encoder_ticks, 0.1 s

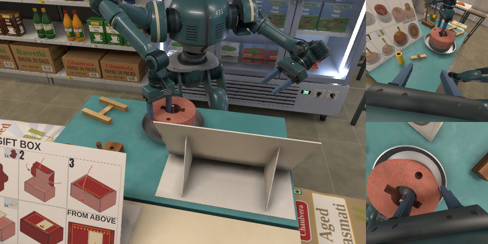R joints -50 141 34 98 -61 63 13, 478 -272 99, 0 -1 -100, 41 -91 1, 67. L joints 57 42 -36 90 -73 81 -51, 517 140 183, 7 -83 -56, -100 -6 -3, 70. Torso joints 315. Base. Camera 1326 -375 722, -77 17 -62, 22 98 0
1484,3650,2440,3167,1355,2760,2192,67,2692,2529,1634,3068,1217,2968,1467,70,315,0,0,2048

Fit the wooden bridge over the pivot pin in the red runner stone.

1549,3613,2428,3199,1348,2752,2232,67,2698,2482,1575,3078,1124,2908,1541,42,315,0,0,2048
